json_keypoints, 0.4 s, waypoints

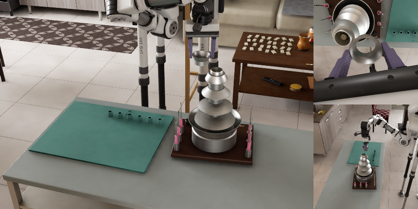R 625 264 374, -1 0 -100, 26 -97 0, 64. Base. Camera 1972 572 1024, -80 -29 -53, -32 95 -4
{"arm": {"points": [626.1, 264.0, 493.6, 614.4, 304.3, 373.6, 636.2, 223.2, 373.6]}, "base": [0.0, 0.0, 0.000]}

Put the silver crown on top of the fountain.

{"arm": {"points": [631.6, 319.4, 493.9, 621.8, 355.5, 374.0, 641.0, 284.0, 373.8]}, "base": [0.1, 0.0, 0.000]}
